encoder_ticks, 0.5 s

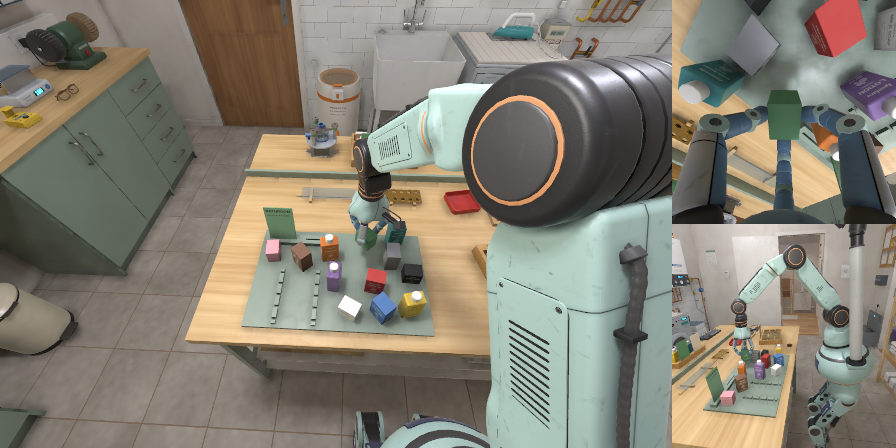R joints -18 27 100 -4 46 -85, 473 156 114, 1 0 -100, -26 97 -1, 37, tips 0 -27 146, 23 14 146, -22 13 146. Torso joints 288. Base. Camera 47 214 683, 62 3 -78, 5 -100 0
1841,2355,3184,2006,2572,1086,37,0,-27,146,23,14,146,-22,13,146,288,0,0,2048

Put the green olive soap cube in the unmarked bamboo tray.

1923,2262,3247,2024,2600,1239,22,0,-18,142,11,5,141,-11,6,141,288,0,0,2048
